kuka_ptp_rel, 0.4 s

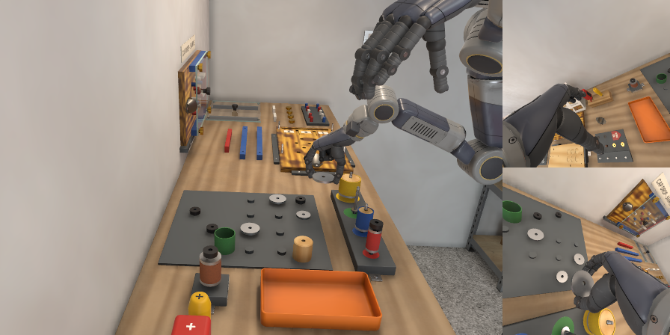R joints 18 -6 -6 118 -21 -81 31, 386 -331 119, 0 0 -100, 68 -73 0, 50, tips 15 13 125, 24 78 125, 6 79 125, -10 42 59, -22 41 53. L joints -59 93 52 97 -75 -97 -33, 506 106 459, 0 0 -100, -100 0 0, 96, tips 15 12 123, 21 -106 124, 4 -106 125, -13 -107 122, -28 -104 102. Torso joints 735. Base. Camera 821 569 574, -24 -88 -41, -97 24 4

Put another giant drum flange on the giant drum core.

R: PTP_REL {A1 7.05, A2 -13.03, A3 12.80, A4 8.65, A5 16.21, A6 8.91, A7 -19.72}
R: GRIP(35.5)
L: PTP_REL {A1 0.06, A2 -0.01, A3 0.05, A4 -0.11, A5 0.04, A6 0.04, A7 0.05}
